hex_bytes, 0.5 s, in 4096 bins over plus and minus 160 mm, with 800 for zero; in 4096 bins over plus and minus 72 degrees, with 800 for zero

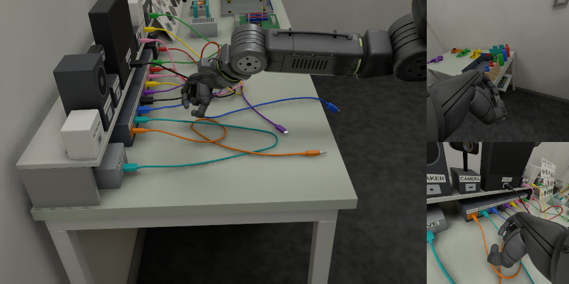R -79 460 758, -38 90 -21, -48 0 87, 12, tips 14 22 91, 14 57 91, 5 37 63, -9 34 56, -18 33 50. L 399 275 -59, -35 87 36, 72 -1 70, 4, tips 15 -27 91, 15 -51 92, 6 -36 62, -8 -34 56, -18 -33 50. Base. Camera 1317, -4 58 82, 100 6 0

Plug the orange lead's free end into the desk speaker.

6475CE70F9898034E4D8E800800800800800800800800800800800800800800800800800800800800800F3D800800800800800800800800800800800800800800800800800800
